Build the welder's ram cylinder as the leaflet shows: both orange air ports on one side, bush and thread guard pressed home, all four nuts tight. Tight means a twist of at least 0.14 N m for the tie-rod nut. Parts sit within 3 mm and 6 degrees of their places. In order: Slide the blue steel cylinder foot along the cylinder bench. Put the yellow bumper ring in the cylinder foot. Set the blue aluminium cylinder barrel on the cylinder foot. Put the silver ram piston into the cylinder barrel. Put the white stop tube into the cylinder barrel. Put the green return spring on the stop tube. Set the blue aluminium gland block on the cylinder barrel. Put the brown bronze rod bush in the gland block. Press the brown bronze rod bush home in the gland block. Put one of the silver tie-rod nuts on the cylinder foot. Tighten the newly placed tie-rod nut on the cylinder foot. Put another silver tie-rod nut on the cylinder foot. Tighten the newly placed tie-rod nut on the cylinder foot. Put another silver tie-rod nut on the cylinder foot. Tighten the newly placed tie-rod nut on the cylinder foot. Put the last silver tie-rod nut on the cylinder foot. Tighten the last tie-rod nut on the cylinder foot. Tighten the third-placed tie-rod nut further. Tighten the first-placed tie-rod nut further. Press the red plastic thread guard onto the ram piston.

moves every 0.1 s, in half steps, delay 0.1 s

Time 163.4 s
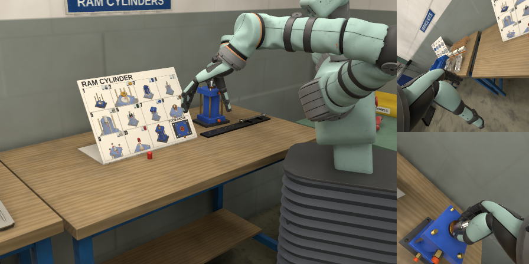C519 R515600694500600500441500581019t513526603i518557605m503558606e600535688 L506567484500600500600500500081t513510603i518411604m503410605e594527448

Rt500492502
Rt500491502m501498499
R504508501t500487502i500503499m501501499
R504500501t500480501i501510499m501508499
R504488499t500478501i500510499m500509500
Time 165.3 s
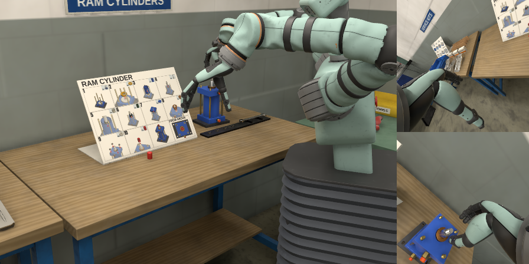C519 R515584695500600500442500581043t513510605i518570607m504561603e603530686 L506567485500600500600500500081t513510603i518411604m503410605e595527448

Rt500482498i496516497m501480467
Rm501492475
Rm500499489
Rm500500494
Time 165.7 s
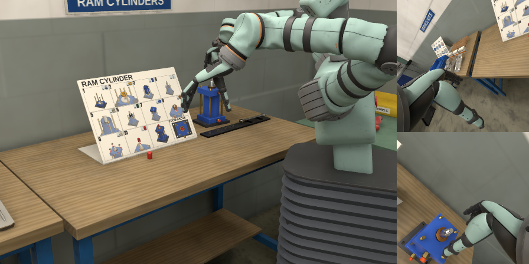C519 R515584695500600500442500581059t513491604i513588604m505536566e603530686 L506567485500600500600500500081t513510603i518411604m503410605e595527448

hold
R511496491500502500500t500508500i500495501
R523496477500504500500t500512496i499490498
R539496461500506500500t500515490i500489496
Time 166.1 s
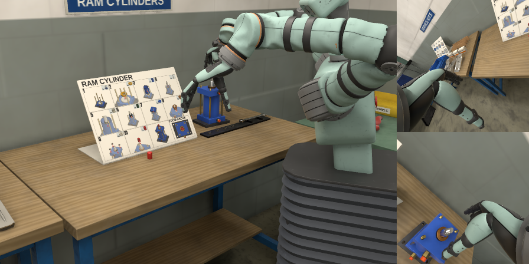C519 R516584693500600500442500582055t513494604i513586605m505537563e604530686 L506567485500600500600500500081t513510603i518411604m503410605e595527448

R555498444500510500500t500513487i500488489
R566496431500512500500t500511490i500489488
R574496422498514500500t500511494i500490491
R582498419498516498500t501511498i501490496e526484495
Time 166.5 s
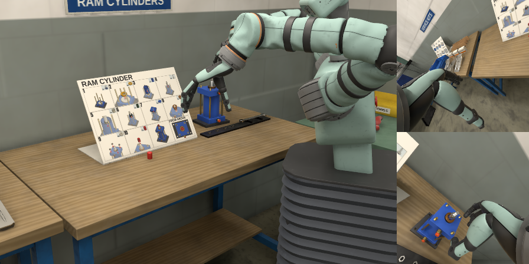C519 R528584680499600501449499586030t513511592i513569593m505537563e612528687 L506567485500600500600500500081t513510603i518411604m503410605e595527448

R586500420500516498500t501505499i501490499e521482493
R571524442500516498500i501495500
R541564474498518498500i501495500
R512594502497518496500
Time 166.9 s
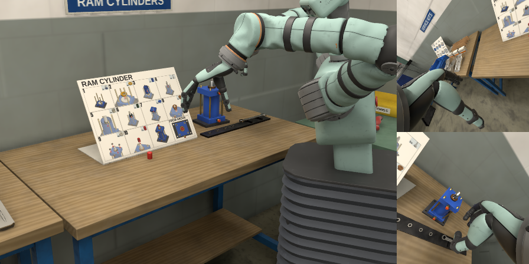C519 R544588666499600501460499591018t514518590i514560591m505537563e613527687 L506567484500600500600500501081t513510603i518411604m503410605e594527448

R492606519500516498500t500501500i500497500
R483606526500514500500t500504500
R484604528498514500500i499500500
R485596526500514500500t500503499i501496499m500500499
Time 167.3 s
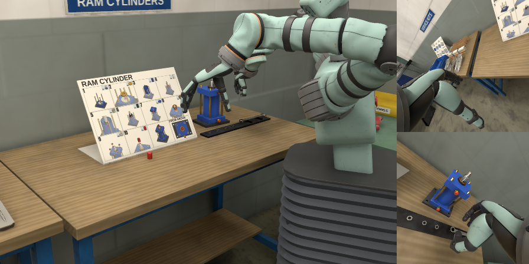C519 R542612670500600500471500596015t514519590i514557591m505537562e601535688 L505567485500600500600500500081t513510603i518411604m503410605e594527448

R489584522500512502500t500501500i500499500m501500500
R490566517500508502500t500502499i500497499
R492544513500506502500t500501501i499501501m500500501
R495524509e483510496
